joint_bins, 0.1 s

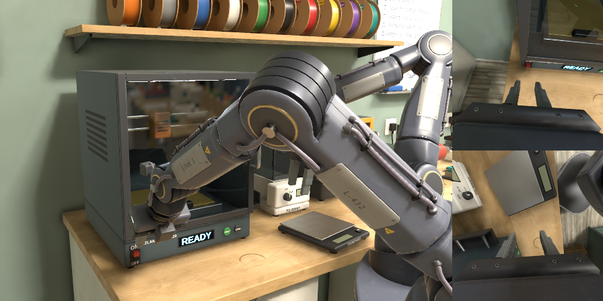R joints -41 -13 -35 127 -37 64 -14, 310 -286 172, 13 -9 -99, -57 81 -15, 51. L joints -2 45 19 90 -30 19 -11, 608 -7 111, 46 -46 -76, -71 -71 0, 30. Torso joints 521. Camera 263 754 480, 22 -95 -21, -97 -23 0

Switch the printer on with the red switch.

done
